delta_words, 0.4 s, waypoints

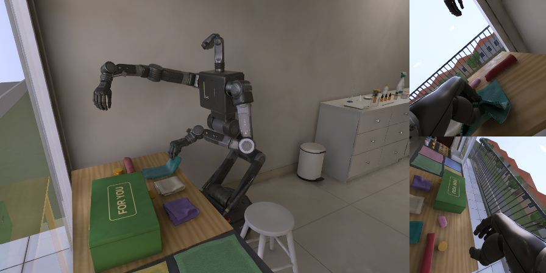R -548 316 1332, 1 100 0, -14 1 -99, 28, tips 15 26 124, 21 68 126, 4 68 125, -13 69 122, -28 71 109. L -210 630 1340, -38 91 -18, 82 42 39, 0, tips 15 -34 124, 22 -49 125, 2 -47 125, -13 -47 122, -27 -49 109. Base. Camera 1419, -1 35 94, 100 1 0

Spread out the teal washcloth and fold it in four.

R left 1 down 1 open 1t500500500i500500500m500500500r500500500l500500500 L left 34 up 12 near 17 tipaway 5 tipright 11t504468486i497519491m502509495r500500500l500499500 B500500500
